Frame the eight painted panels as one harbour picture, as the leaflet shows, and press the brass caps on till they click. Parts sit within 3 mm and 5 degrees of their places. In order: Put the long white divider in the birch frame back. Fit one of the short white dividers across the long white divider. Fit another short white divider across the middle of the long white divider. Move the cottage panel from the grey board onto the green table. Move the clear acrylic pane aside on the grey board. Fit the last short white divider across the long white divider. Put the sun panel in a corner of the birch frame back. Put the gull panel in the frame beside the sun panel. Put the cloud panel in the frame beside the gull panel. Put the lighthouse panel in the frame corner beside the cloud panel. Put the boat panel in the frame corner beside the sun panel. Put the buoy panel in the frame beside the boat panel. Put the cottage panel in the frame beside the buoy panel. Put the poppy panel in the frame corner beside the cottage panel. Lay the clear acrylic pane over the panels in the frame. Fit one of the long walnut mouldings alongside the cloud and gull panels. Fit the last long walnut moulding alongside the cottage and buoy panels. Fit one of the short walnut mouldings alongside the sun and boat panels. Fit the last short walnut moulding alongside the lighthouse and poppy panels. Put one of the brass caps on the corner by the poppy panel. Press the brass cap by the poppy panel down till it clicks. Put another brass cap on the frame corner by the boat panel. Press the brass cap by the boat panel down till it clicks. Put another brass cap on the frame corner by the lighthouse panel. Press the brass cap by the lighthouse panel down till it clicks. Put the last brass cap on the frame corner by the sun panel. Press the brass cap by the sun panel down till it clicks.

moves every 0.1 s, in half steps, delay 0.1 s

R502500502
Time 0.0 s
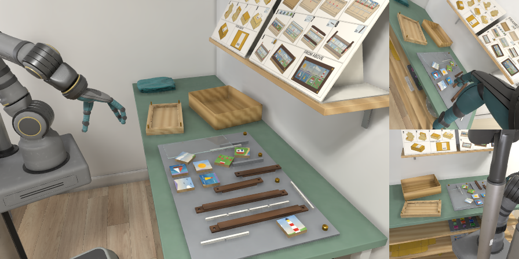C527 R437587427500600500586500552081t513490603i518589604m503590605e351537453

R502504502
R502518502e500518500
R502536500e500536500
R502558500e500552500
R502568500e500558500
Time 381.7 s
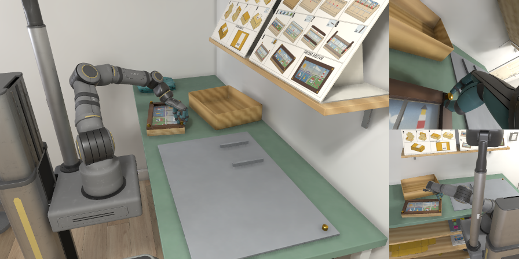C527 R481645547504600498589495455010t513524604i513555605m506538553e402579503

R500492500
R500484500t499500500i500498500m499499510
R502480500t499505500i500496500
R504478499
Rt500505500i500496500
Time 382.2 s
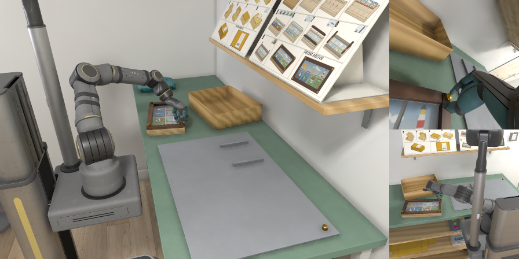C527 R481643547504600497589495455009t513523604i513554605m505536560e402578502

Rt500505500i500496500
R502502500t500504500i500496500
R502510498t500504500i500496500
R502516498t500505500i500495500
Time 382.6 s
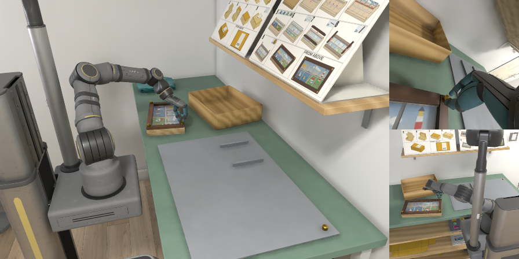C527 R481642547504600497589495455001t513529605i513549605m505537562e402578502

R502516498t500505500
R502518498t501503499i501497499
R502520500t501507497i501493497m500500498
R502520498m501500497
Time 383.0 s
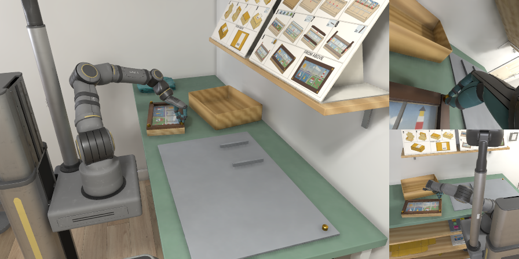C527 R481643547505600498589495456000t512531605i513548606m505537563e402578503

hold
Rm500500497
hold
hold
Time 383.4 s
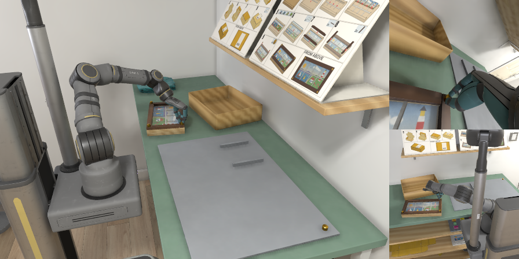C527 R481643547505600498589495456000t512530604i513548605m505537559e402578503

R502502500
R503490495t501505498i501494498
R518476477502502500500t500502500i500498500
R540466450506506497500t500499500i500501500
R570468413509510494500t500498500i500503500
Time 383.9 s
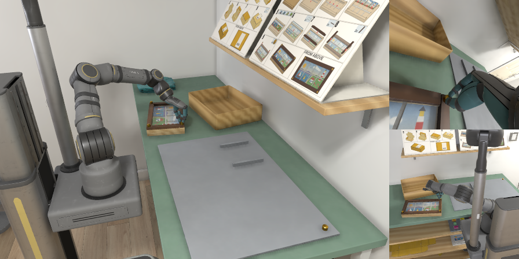C527 R482642547505600498589495455000t512531604i514547605m505537558e402578502

R596480384511514492500t500495500i499507500m500500501
R610492363512516490500t500491500i499510500m500500502
R618498352514516489500m500499503
R622500347514516487500
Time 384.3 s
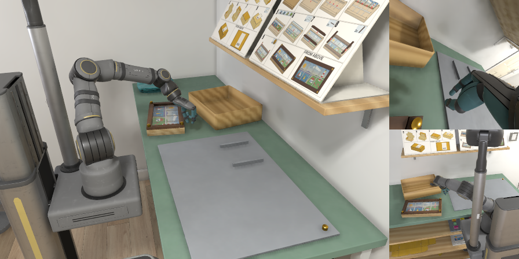C527 R493639533508600502586494450006t512526604i513553605m505537559e404572498

R621500345514518487500m500500502
R621500345514518487500
R621500343514518487500
R619500343514518487500
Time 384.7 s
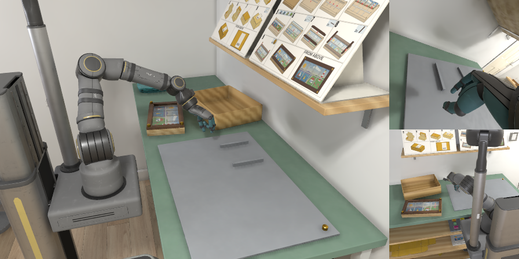C527 R511639510514599509581493442013t512521604i513557605m505536562e412568495

R617500342514518487500
R614500340514518487500
R612500338514518487500
R609500335514518487500
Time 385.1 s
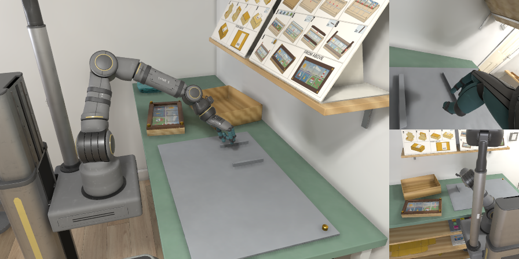C527 R529639487521597514575493435013t512521604i513558605m505537562e425566491

R605500334514518487500
R603500332516518485500
R600500330516518485500
R598500329516518485500
